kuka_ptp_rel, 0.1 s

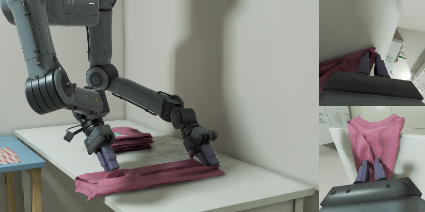R joints 20 16 -97 99 -45 -110 79, 196 -49 39, 54 -32 -78, -67 39 -63, 19. L joints -9 7 -2 84 -39 -18 -95, 462 120 27, 60 -56 -57, 42 -39 82, 19. Torso joints 549. Base. Camera 771 -1363 437, -30 94 -15, 95 31 0

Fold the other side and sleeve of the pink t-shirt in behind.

R: PTP_REL {A1 -0.15, A2 0.26, A3 0.41, A4 0.56, A5 -0.02, A6 0.82, A7 -0.21}
L: PTP_REL {A1 -0.17, A2 0.19, A3 -0.10, A4 0.81, A5 0.04, A6 -1.49, A7 0.49}
